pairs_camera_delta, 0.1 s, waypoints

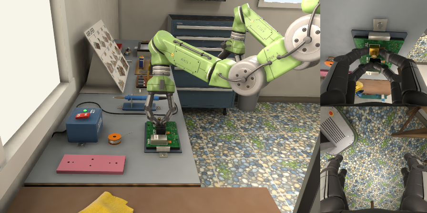R 316 -162 1219, -14 89 43, -60 -42 68, 126, tips 18 -74 147, 18 74 147, -18 74 147, -18 -74 147. L -3 48 879, -5 100 3, 100 4 7, 18, tips 17 17 145, 18 -16 146, -18 -7 145, -18 6 145. Base. Camera 453, 4 -91 -42

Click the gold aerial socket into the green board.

R: position x=+0 y=+0 z=+0 rotation rx=+0.0 ry=-0.1 rz=+0.1 | L: position x=+0 y=-9 z=-4 rotation rx=+0.0 ry=+0.4 rz=-0.7 grip=+29 thumb thumb_x=+1 thumb_y=+16 thumb_z=+0 index index_x=+0 index_y=-17 index_z=-1 middle middle_x=+0 middle_y=-22 middle_z=+1 ring ring_x=+0 ring_y=+22 ring_z=+1 | base forward=+0 left=+0 turn_left=+0.0
